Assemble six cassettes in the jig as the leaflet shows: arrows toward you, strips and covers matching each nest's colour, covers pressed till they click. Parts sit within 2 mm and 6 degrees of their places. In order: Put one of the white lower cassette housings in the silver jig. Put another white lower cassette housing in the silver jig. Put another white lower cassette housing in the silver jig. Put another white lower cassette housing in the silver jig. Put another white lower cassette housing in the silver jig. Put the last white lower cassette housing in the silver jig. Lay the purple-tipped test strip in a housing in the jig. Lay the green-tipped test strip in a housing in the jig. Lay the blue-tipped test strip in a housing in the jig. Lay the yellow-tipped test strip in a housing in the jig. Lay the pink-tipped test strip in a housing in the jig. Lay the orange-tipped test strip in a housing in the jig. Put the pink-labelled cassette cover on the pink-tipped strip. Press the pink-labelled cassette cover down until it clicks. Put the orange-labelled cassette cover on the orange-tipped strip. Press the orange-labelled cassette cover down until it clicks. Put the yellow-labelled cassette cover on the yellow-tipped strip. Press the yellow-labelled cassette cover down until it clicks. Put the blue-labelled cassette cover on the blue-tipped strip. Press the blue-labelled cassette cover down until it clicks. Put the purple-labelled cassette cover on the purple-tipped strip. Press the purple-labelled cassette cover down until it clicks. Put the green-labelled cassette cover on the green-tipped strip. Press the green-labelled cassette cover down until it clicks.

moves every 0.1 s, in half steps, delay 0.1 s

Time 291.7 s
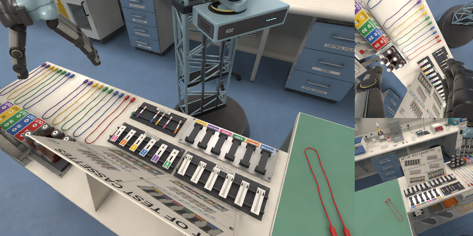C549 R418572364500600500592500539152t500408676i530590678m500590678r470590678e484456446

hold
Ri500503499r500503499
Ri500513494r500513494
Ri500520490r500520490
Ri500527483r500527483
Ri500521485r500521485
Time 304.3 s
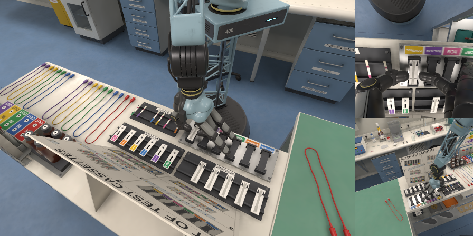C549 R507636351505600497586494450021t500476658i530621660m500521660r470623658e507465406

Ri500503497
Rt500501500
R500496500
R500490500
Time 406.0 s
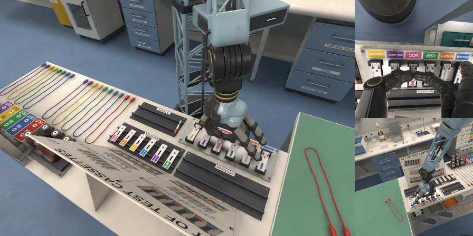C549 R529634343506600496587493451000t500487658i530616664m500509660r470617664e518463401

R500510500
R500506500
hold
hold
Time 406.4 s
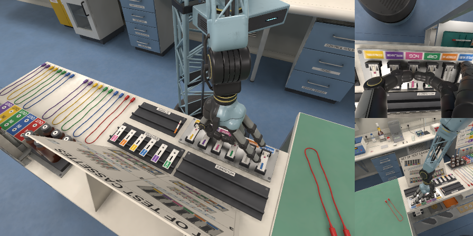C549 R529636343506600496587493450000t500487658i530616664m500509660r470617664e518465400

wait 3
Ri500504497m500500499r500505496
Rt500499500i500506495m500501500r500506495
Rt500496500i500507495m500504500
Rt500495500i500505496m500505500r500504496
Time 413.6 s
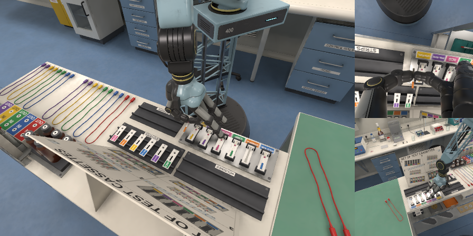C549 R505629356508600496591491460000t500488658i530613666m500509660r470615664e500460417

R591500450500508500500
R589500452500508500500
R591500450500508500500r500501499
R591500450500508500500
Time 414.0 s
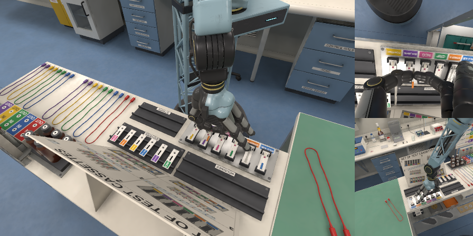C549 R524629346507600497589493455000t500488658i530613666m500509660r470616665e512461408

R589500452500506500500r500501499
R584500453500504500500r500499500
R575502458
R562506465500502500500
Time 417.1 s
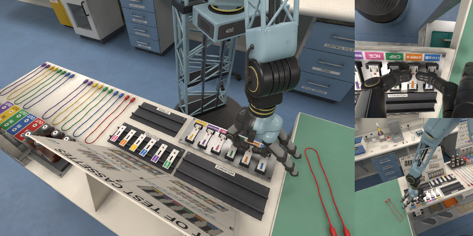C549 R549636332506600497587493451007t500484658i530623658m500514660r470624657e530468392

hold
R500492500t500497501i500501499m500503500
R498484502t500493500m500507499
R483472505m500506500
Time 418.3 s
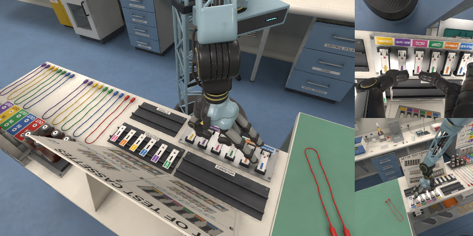C549 R519629339506600497588493452020t500477658i530625657m500521660r470624657e512463404

R389500527
R389500527502496502500
R387500527
R389500525500498500500
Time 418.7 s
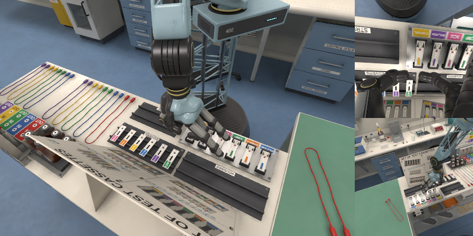C549 R496629344506600497589493454020t500477658i530625657m500521660r470624657e499464411

R389500525500498500500
R389500527
R389500525500498502500
R391500526
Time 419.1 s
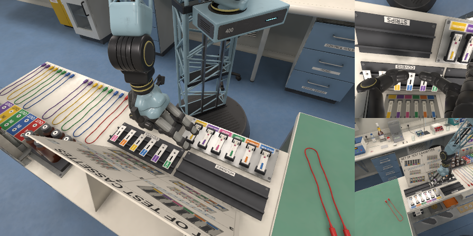C549 R473629350506600497589493456020t500477658i530625657m500521660r470624657e487467418

R391500526500498502500
R402502524
R419506519
R447514512
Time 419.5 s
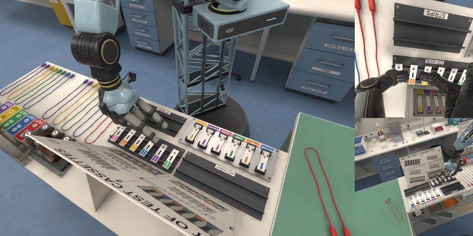C549 R451629355506600497590493457021t500477658i530625657m500521660r470624657e476471424

R470518506
R489514504
hold
hold
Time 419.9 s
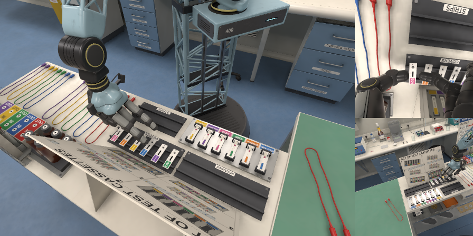C549 R443633357506600497590493457021t500477658i530625657m500521660r470624657e472474425

hold
hold
R500508500
R500518500
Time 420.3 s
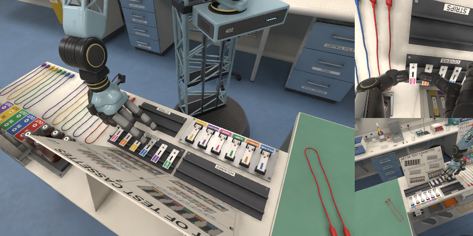C549 R444633357505600497590494457021t500477658i530625657m500521660r470624657e472474425

R500522500
R500518498
R500512498
R500508500
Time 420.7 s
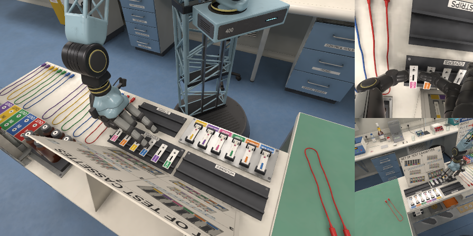C549 R443637357505600497590494457021t500477658i530625657m500521660r470624657e471476423

hold
R502502500
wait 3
Rt500503501m500496500
Rt500505501m500495500
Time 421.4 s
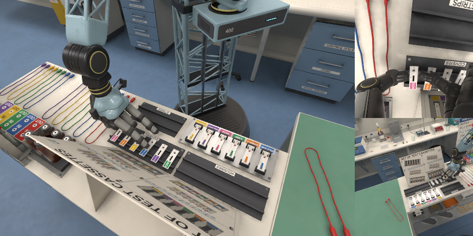C549 R443637357505600497590494457020t500477657i530625657m500521660r470624657e470477423

Rm500495500
Rt500504501m500495500
Rt500498500m500499499
Rt500499499i500497503m500498498r500498502
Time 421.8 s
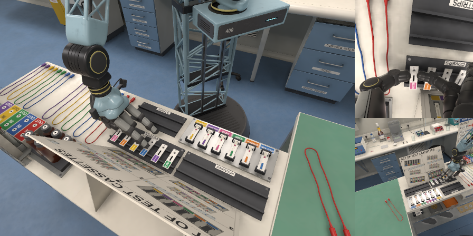C549 R443637357505600497590494457012t500481658i530625657m500517661r470624657e471477423

Ri500495505r500497503
Rt500501500i500494505m500497499r500496504
Ri500497502r500494505
hold
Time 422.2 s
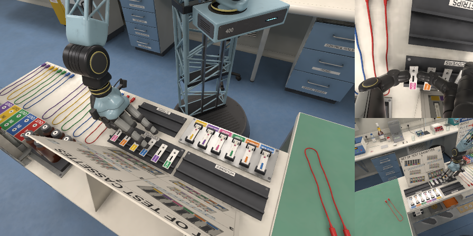C549 R444637357505600497590494457013t500480657i530620661m500516660r470622659e470477423

Ri500503497r500496503
hold
hold
R500500500
R500498500
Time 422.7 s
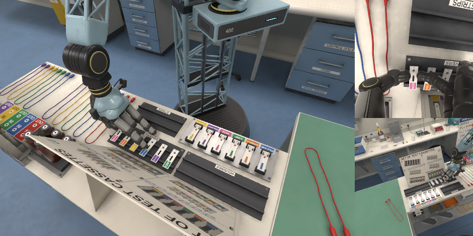C549 R443637357505600497590494457012t500481657i530614666m500516660r470617664e471477423

R500492500
R502484500
R510470500
R525460497
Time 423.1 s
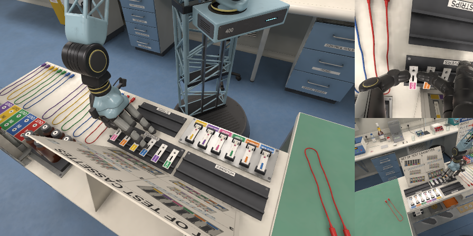C549 R444636357505600497590494457012t500480658i530614666m500516660r470616664e471476423

R555466490
R584482486502502500500
R601494483
R603498483500502498500
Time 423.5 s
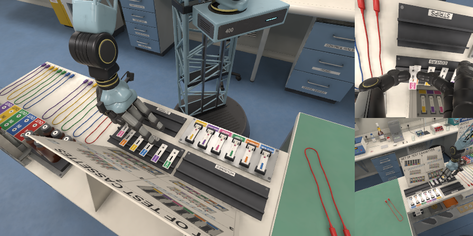C549 R454630355505600497590494457012t500480658i530614666m500516660r470616664e478470423

R605498486500502498500
R605500484500504498500
R605500482500504500500
R603500483
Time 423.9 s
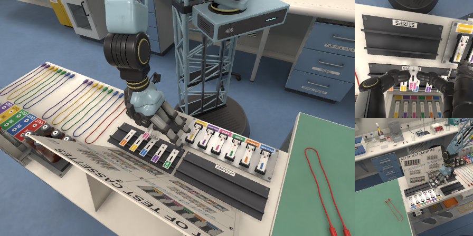C549 R475629352505600497589494455012t500480658i530614666m500516660r470616664e489466418

R603500485500502498500
R603498483500504498500
R605498484
R605500484500502500500
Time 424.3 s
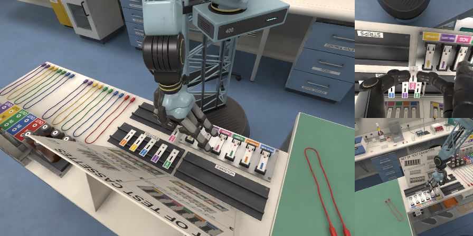C549 R496629348505600497588494452012t500480658i530614666m500516660r470616664e501463412

R605500484500502500500
R599500484
R588502486
R571504489
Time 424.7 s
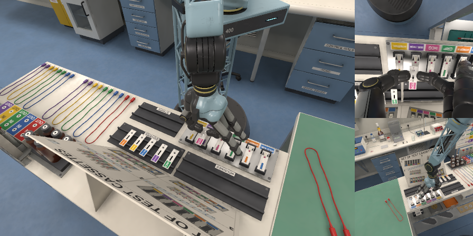C549 R518629345505600497587494451012t500480658i530614666m500516660r470616664e513461406

R549508491
R529512495
R513508498
hold
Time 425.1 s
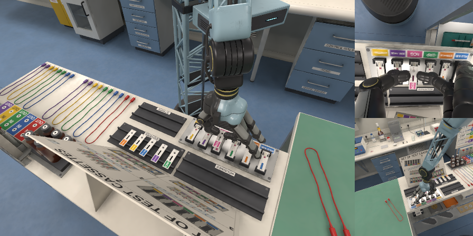C549 R529631343505600497587494451012t500480658i530614666m500516660r470616664e520462402

hold
hold
hold
R500508500500502500500
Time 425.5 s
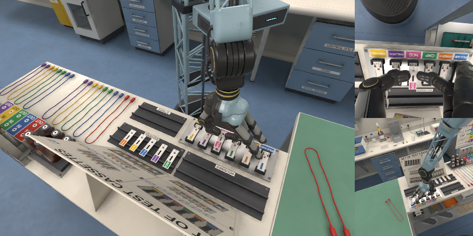C549 R529631343505600497587494451012t500480658i530614666m500516660r470616664e520462402

R500516500
R500520500
R500516500
R500510502
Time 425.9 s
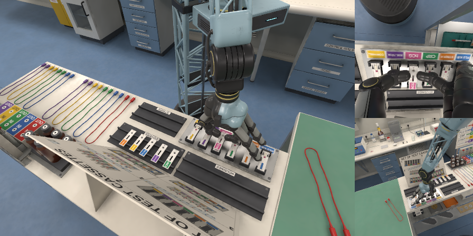C549 R529634343505600497587494451012t500480658i530614666m500516660r470616664e520464400

R500506500
hold
hold
hold
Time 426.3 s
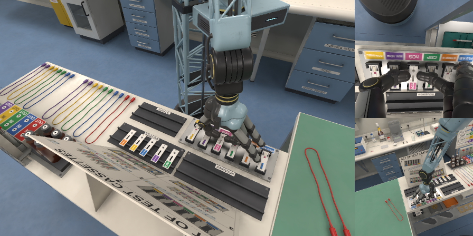C549 R529635343505600497587494450012t500480658i530614666m500516660r470616664e520465399

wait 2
Rt500501500i500503498m500499500
Rt500501500i500501500m500499500
Rt500499500m500501500
hold
Rt500498500i500498502m500502500
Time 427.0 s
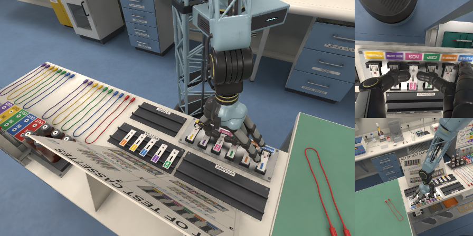C549 R529635343505600497587494450012t500480658i530614666m500516660r470616664e520464399

Rt500497500i500505497m500505500r500504497
Ri500508494m500504500r500506495
Ri500508493r500506495
Ri500506495r500504496
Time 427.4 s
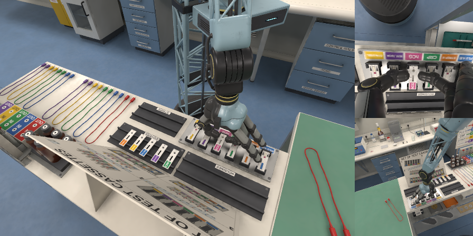C549 R529635343505600497587494450019t500478658i530618663m500520660r470620661e520464399

Ri500504496r500503498
hold
Rr500501499
Ri500501499
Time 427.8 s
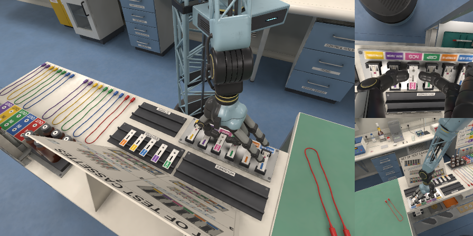C549 R529635343505600497587494450020t500477658i530623658m500521660r470625657e520465399

hold
hold
R500494500
R500490498
R504488489
